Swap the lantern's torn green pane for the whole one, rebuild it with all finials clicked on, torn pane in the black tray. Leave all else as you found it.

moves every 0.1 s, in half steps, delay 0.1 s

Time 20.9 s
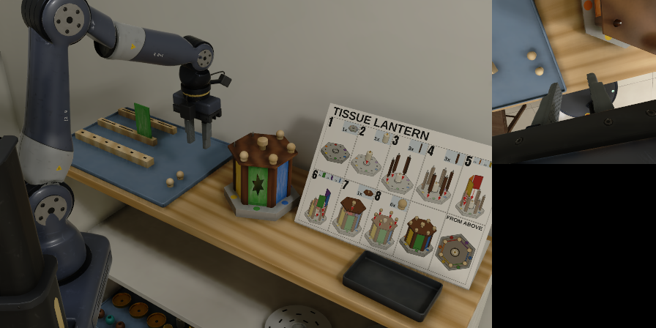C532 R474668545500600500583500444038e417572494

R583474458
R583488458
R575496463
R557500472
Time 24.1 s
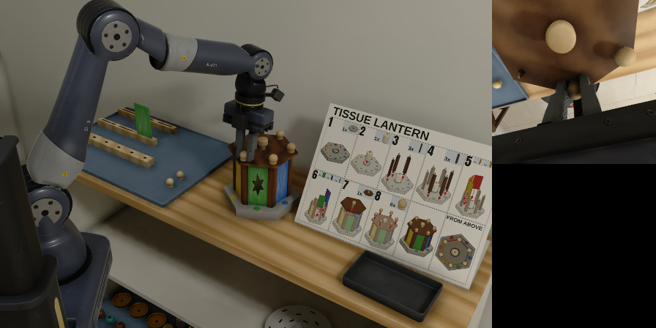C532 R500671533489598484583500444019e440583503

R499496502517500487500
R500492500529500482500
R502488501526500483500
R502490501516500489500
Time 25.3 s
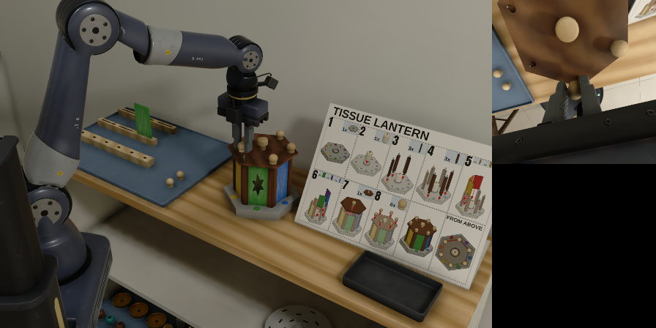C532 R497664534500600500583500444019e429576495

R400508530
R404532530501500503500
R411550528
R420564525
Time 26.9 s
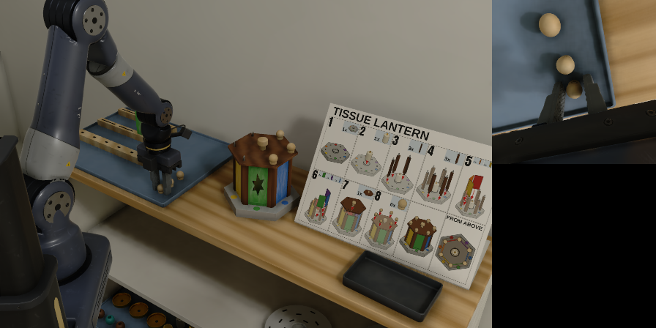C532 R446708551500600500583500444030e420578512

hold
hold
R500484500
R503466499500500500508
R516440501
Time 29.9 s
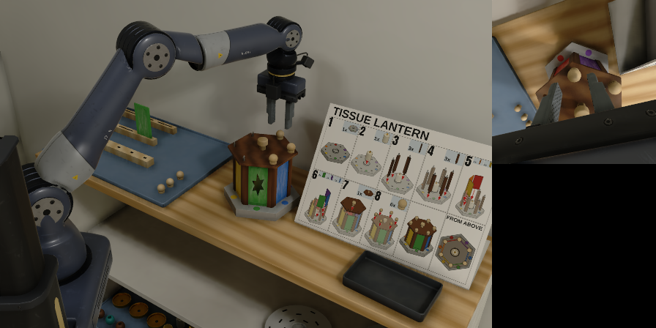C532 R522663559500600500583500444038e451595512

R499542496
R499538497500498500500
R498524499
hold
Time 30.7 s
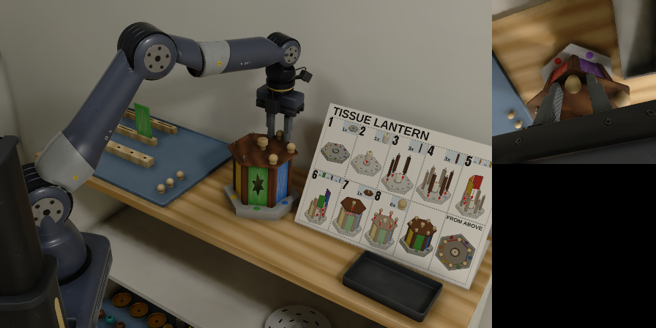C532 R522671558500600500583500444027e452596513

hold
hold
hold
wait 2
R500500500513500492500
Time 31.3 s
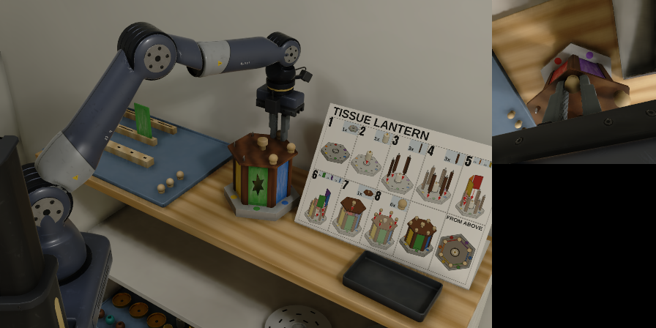C532 R522671558500600500583500444019e452596513

R501500503526500483500
R500498500530500480500
R499496502525500483500
R500494500503500497500
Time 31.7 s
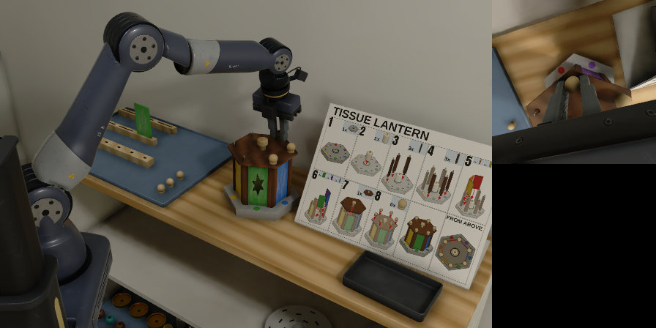C532 R522671559513597518583499444019e446588506

R499496497481500513500
R498494499473500519500
R497490497474500517500
R497492497484502510500
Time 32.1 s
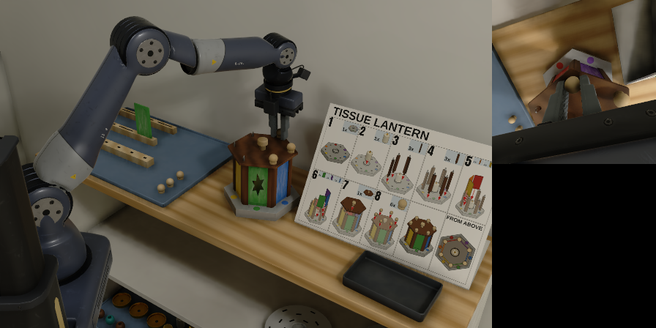C532 R522669558502600502583500445019e451594512

hold
R498498499499500502500
R498498499
hold
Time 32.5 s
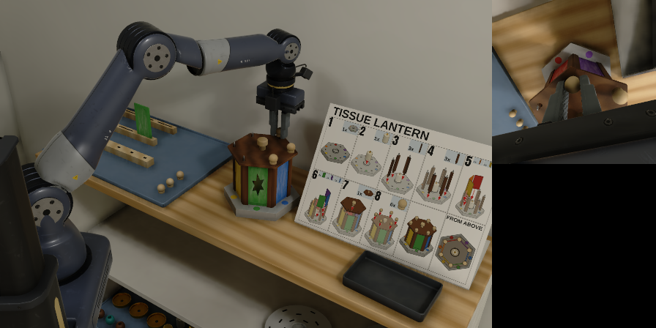C532 R522669558500600500583500444019e452596513

R499496497
R498484499
R494470500
R465464505
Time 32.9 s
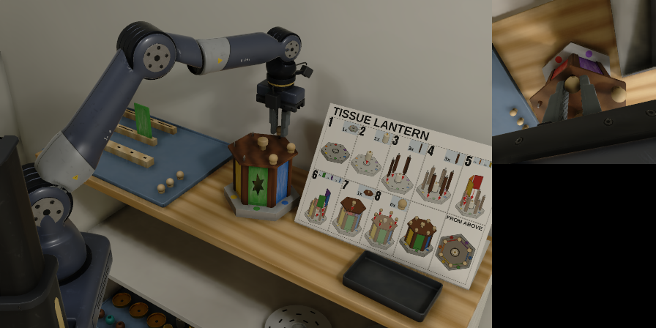C532 R522667558500600500583500444019e452595512

R436466511
R413478516
R399492520
R395500520
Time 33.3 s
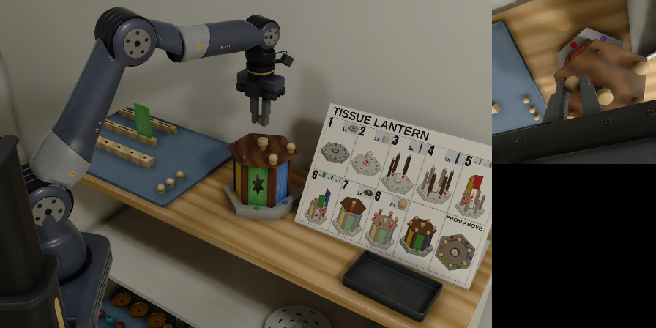C532 R507662561500600500583499444019e443588511

R395504518
R400516518
R401530518
R408546518
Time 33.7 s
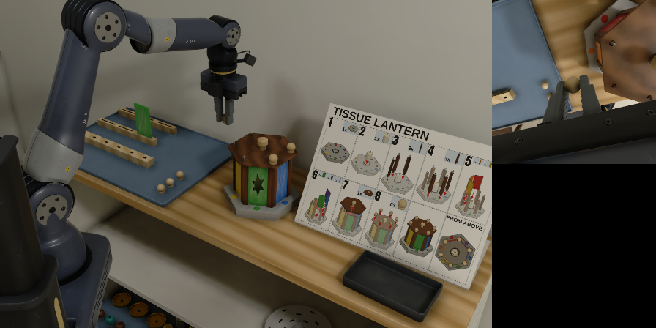C532 R482665566501600500583499444019e427579508

R415560516
R419566516
R419568516
R422568514501500503500
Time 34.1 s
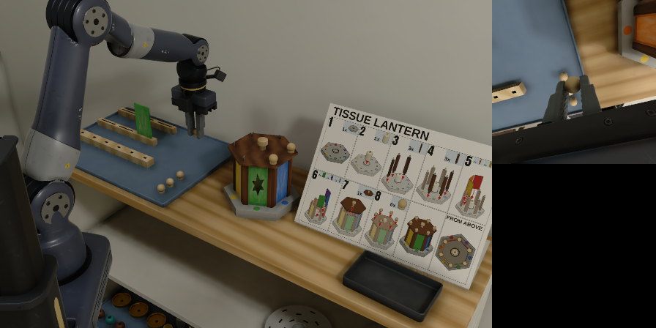C532 R464679570501600499583499444019e421578510

R422570514
R422570514
R426568514
R449572509
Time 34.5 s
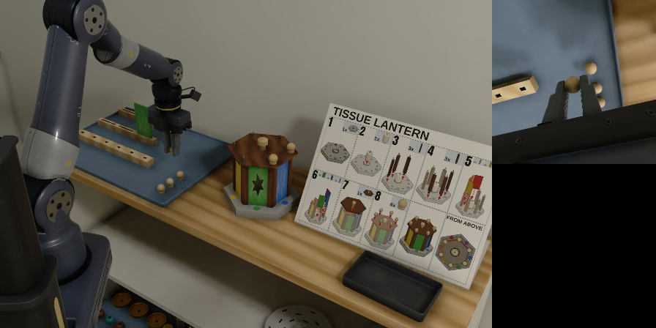C532 R447695573500600499583500444019e418580517

R473570504
R489554501
R498532499502500501511
R501516498
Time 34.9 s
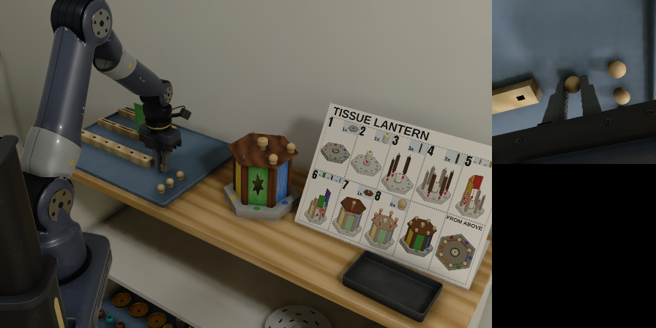C532 R443707573500600500583500444022e420584523

hold
hold
R500498500
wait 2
R500484500500498500500
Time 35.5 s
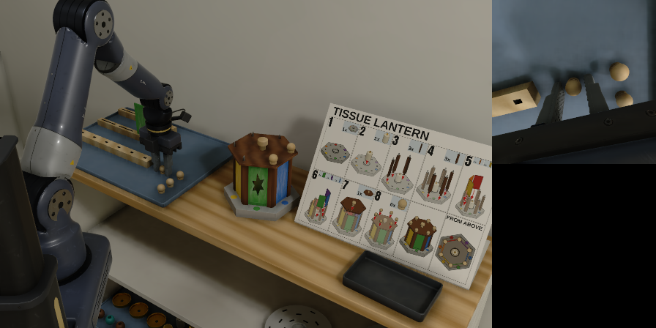C532 R443707573499600500583501444030e420584524

R503468497500498500508
R514444490500496500500
R529426482500494500500
R547422471500492500500
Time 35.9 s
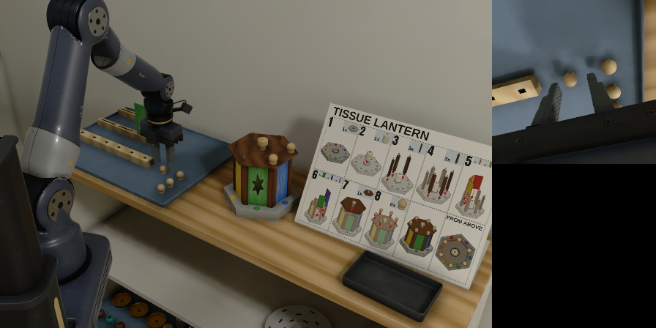C532 R447696572499600500585501447038e418580516

R560428463500492500500
R566428460498492499500
R566428458498492499500
R566430458499492497500
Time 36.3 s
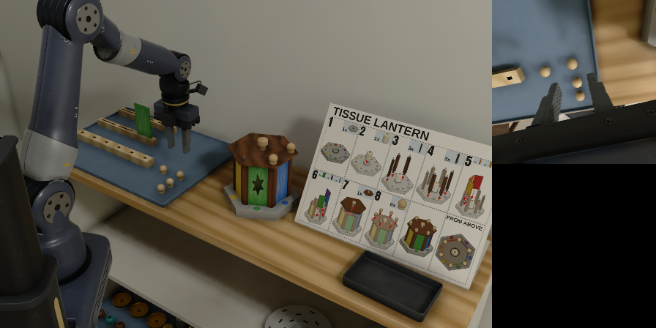C532 R458682565499600500587501451038e419576508

R566430460501492498500
R568432459500492500500
R571438456498494499500
R577452451498492499500
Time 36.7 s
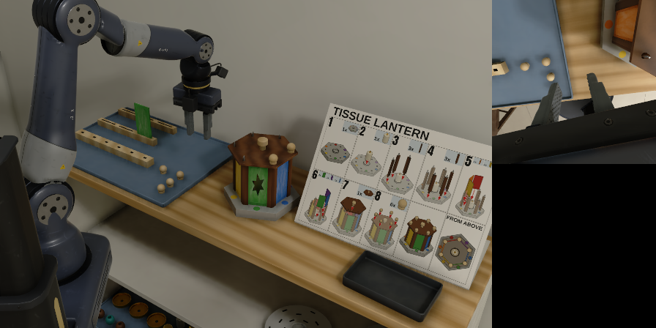C532 R475666554500600500590500457038e420574499

R582466449498492499500
R589482447498492499500
R589494447500492500500
R589500447501494498500
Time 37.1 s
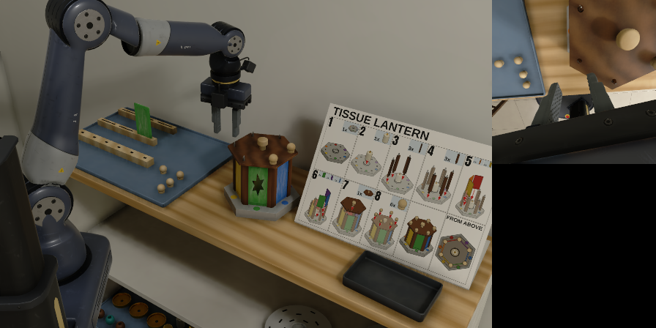C532 R492661545499600500593501462038e426575498

R587500446499494497500
R584500449499492497500
R576500453498492499500
R557500466
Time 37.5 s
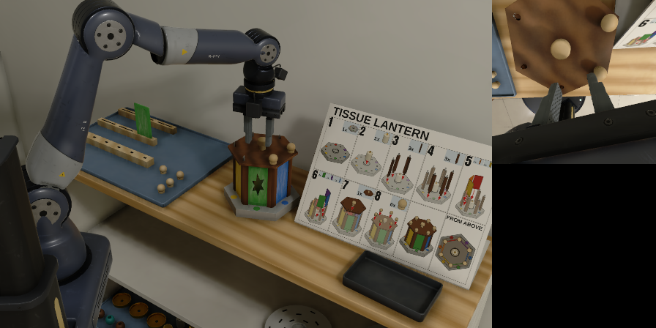C532 R510661533500600500595500468038e436579497

R537500478501498498500
R516498490
R503498497
hold
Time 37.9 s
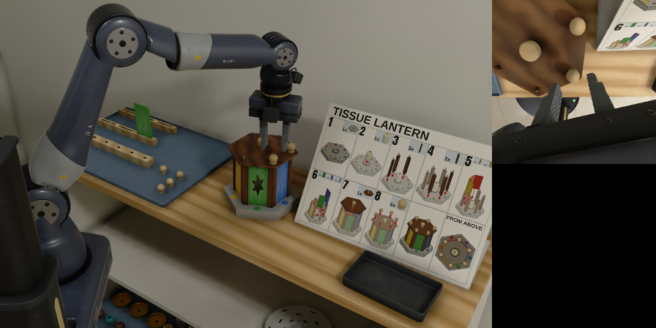C532 R517661529500600500595500469038e442582496

hold
R497508503
R498518508499498502500
R499532508
R500540506
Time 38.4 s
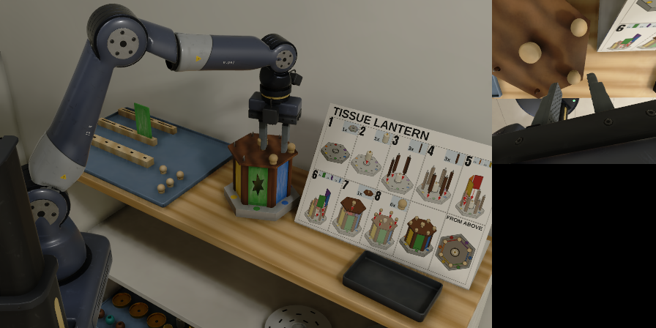C532 R517663530500600500595500470038e443583497

R497536501
R498524499
R498512499
hold
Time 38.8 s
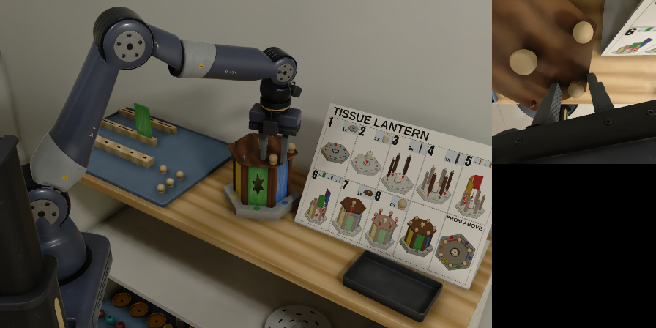C532 R517671531499600500595501470038e445584498

hold
R500498500499500497462
hold
R498498499500500500500
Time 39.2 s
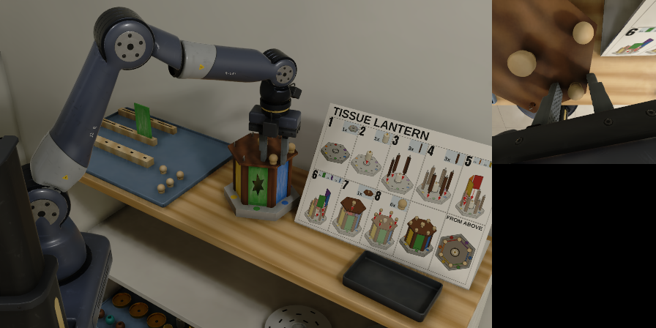C532 R517671531500600499595500470028e445584498

hold
hold
hold
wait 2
R499500497486500504500
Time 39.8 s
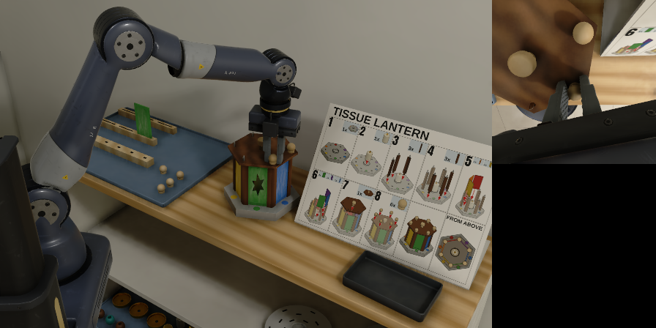C532 R517671531500600500595500470019e445584498

R497498495472502510500
R497498497465502512500
R497498497470500509500
R500498500496500501500
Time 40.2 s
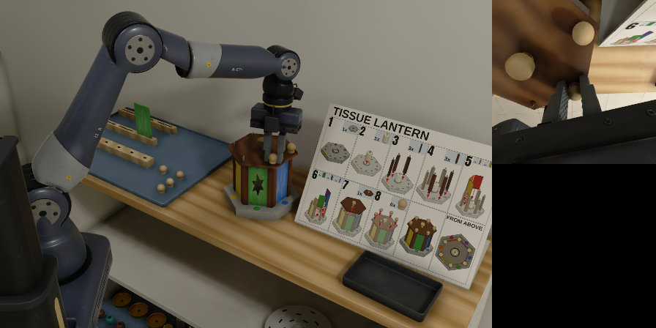C532 R517671530494598480595500469019e450590505

R499496502521500492500
R500490500533500490500
R499488502530500491500
R499492502519500494500
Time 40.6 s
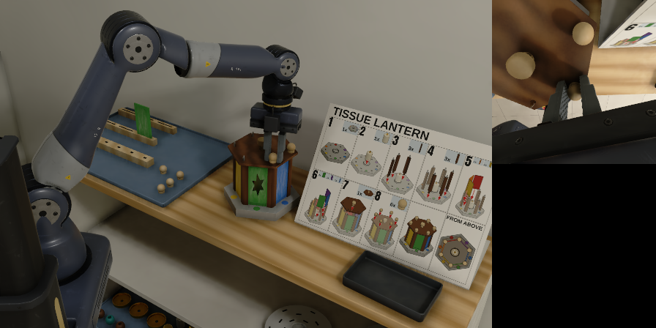C532 R517670530498600494595500469019e445585499

hold
R498498499
hold
R498496499
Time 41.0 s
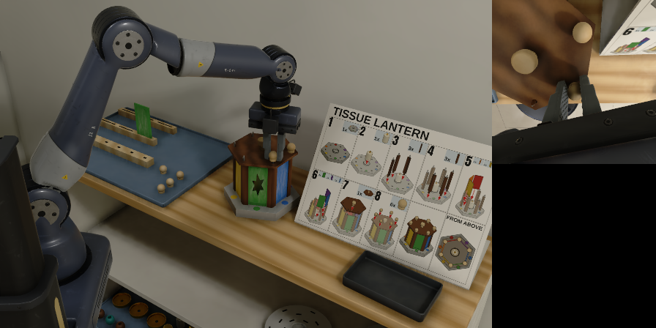C532 R517669531500600499595500469019e444584498

R498486499
R495474503500502500500
R473466512500504500500
R446464524500506500500
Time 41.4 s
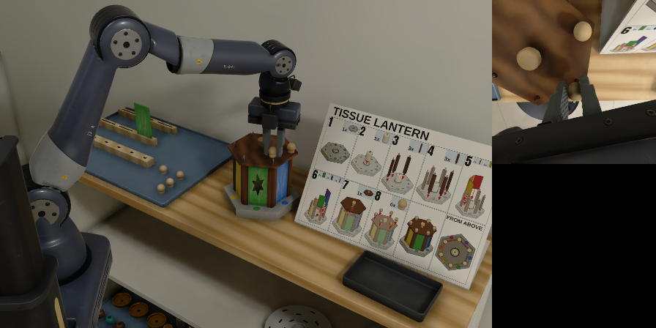C532 R515665532500600499595500468019e442582498

R422474533500508500500
R411490540502508501500
R406498543501508503500
R406500543499508502500
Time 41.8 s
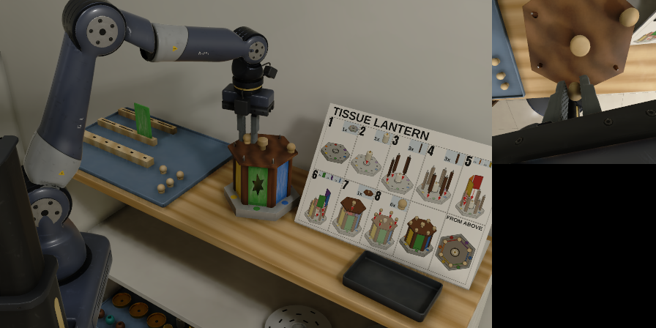C532 R499661539500600500593500463019e432577497

R409504542500508500500
R406512543502508501500
R411524540501508503500
R416538540501508503500
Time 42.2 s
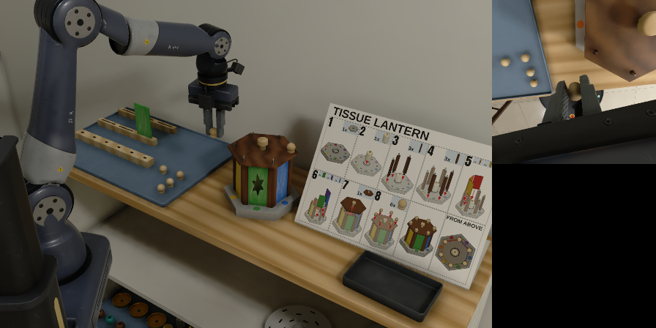C532 R479663548500600500590500457019e421574497

R422552538502508501500
R426560535500508500500
R429564531500508500500
R429566531502508501500
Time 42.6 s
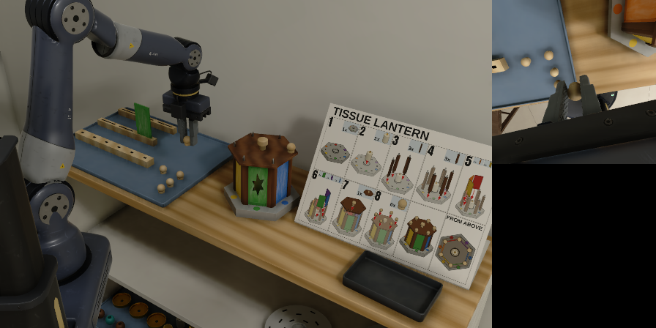C532 R461677557500600499587499451019e416573501

R431564532502508501500
R431564532502508501500
R431566532502508501500
R436568530501506503500
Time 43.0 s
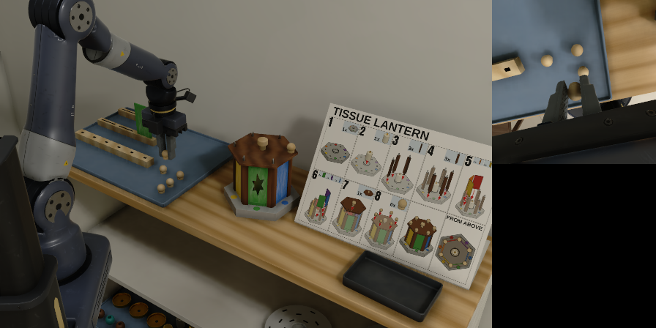C532 R447690563501600500584499446019e416575507

R458568520501504503500
R480566510
R493552502
R498532499500500500511
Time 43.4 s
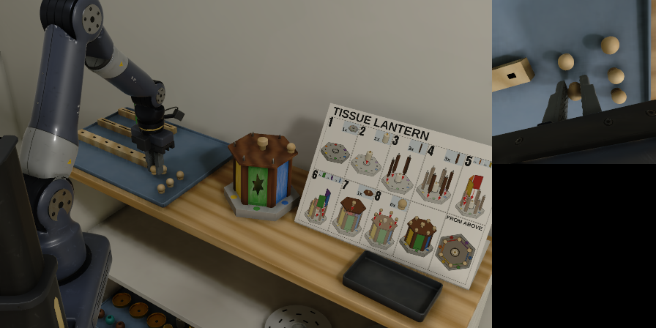C532 R439705567500600500583500444019e417581519

R500514500
R500502500
hold
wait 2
R501484498500502500500
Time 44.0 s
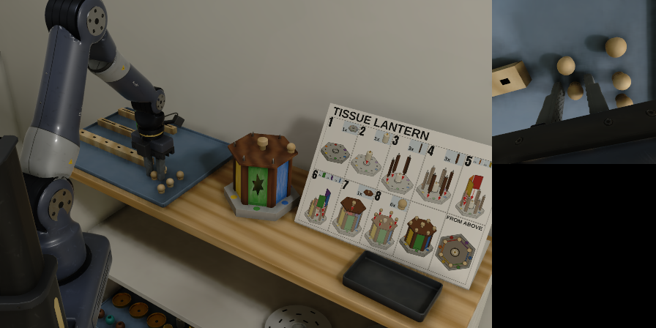C532 R439707567500600500583500444030e418582520

R503464497500504500508
R519440494500508500500
R540424488500512500500
R561418482500512500500
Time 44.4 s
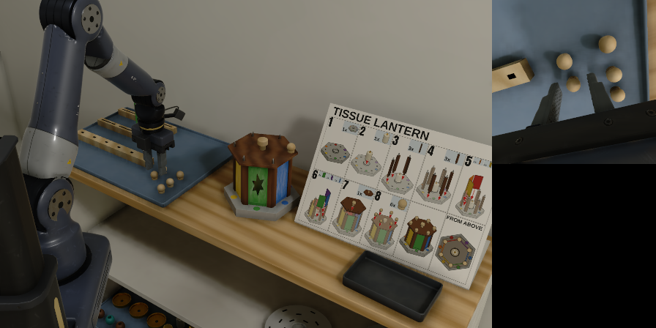C532 R442698566500600500580500440038e416577512

R572424479500512500500
R576428479500514500500
R579426477498514499500
R579426477498512499500
